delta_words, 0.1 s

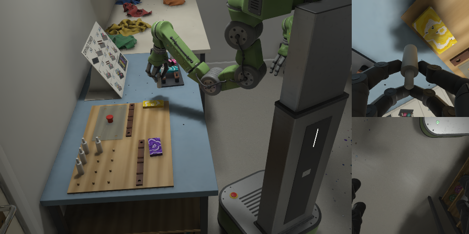R 557 864 1615, 0 100 0, -88 0 -47, 126, tips 18 -74 147, 18 74 147, -18 74 147, -18 -74 147. L -130 752 1380, -20 96 18, -68 -1 -73, 17, tips 18 15 146, 18 -18 146, -18 -6 143, -18 6 143. Base. Camera 887, -3 58 81, 100 5 0

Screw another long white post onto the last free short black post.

R right 0 tipaway 0 L right 28 up 4 away 62 cw 6 close 15t500489495i500516494m500506497r500493497 B500500500
